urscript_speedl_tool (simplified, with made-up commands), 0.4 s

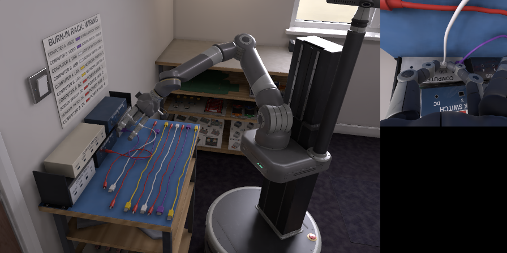R -255 717 1181, -67 74 -5, -4 -11 -99, 13, tips 0 -20 175, 30 126 156, 0 17 178, -30 126 155. Base. Camera 756, 1 52 85, 100 -3 0

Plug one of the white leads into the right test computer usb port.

speedl(in_tool([0.000, 0.001, -0.007, 0.00, 0.00, 0.00]), a=5)
rq_move(230)
set_thumb([0.000, 0.000, 0.000])
set_index([0.000, 0.000, 0.000])
set_middle([0.000, 0.000, 0.000])
set_ring([0.000, 0.000, 0.000])
set_base([0.000, 0.000, 0.000])
